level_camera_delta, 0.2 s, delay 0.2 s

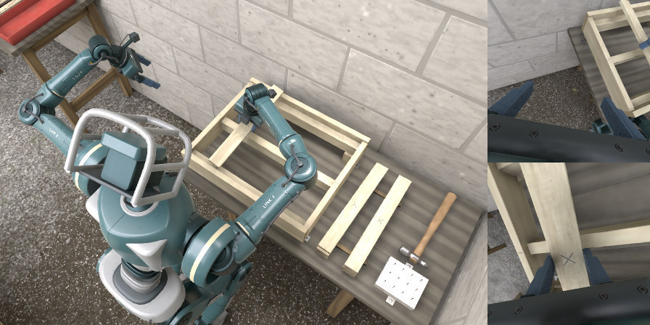R -37 1109 820, -17 97 18, 78 25 -57, 46. L -374 984 960, 53 81 24, 39 1 -92, 110. Base. Camera 1287, -4 86 51, 100 5 0

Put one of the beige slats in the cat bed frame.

R452501537503500503491 L500500500
